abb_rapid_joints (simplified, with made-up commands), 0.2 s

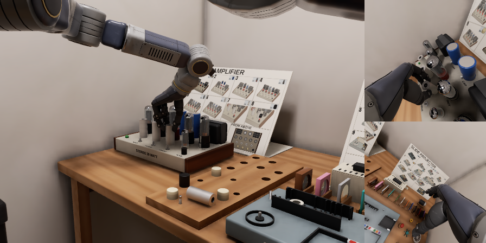R joints 65 79 -52 105 67 -98 27, 479 -315 332, 0 0 -100, 100 0 0, 96, tips 15 -12 123, 21 106 124, 4 106 125, -13 107 122, -28 104 102. L joints 37 84 -105 67 59 -97 132, 553 362 104, 4 4 -100, 12 -99 -3, 17, tips 15 -30 124, 26 -62 126, 5 -61 125, -10 -43 56, -22 -42 51. Torso joints 618. Base. Camera -147 -355 342, 71 67 -22, 69 -73 0
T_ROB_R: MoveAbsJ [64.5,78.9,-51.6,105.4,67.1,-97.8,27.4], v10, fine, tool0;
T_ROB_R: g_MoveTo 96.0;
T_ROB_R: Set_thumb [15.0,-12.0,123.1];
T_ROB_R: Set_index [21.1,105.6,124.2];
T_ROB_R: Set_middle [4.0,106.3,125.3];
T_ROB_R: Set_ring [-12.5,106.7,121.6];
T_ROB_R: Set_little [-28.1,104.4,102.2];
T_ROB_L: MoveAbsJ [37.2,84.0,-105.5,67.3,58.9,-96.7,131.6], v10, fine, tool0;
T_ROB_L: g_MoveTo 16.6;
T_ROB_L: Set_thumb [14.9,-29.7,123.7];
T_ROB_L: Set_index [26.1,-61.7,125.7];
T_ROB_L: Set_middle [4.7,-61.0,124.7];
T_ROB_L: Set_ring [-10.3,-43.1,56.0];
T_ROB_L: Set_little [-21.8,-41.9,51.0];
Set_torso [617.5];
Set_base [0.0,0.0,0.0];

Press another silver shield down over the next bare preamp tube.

T_ROB_R: MoveAbsJ [64.1,79.1,-51.7,105.0,67.1,-97.8,27.5], v10, fine, tool0;
T_ROB_L: MoveAbsJ [36.9,83.0,-106.0,66.3,58.8,-95.8,131.3], v40, fine, tool0;
T_ROB_L: g_MoveTo 1.7;
T_ROB_L: Set_thumb [18.9,-65.7,107.7];
T_ROB_L: Set_index [20.5,-40.8,116.9];
T_ROB_L: Set_middle [4.7,-43.0,116.7];
T_ROB_L: Set_ring [-10.6,-42.5,55.6];
T_ROB_L: Set_little [-21.6,-41.9,50.4];
Set_torso [616.6];
Set_base [-0.1,0.0,0.0];
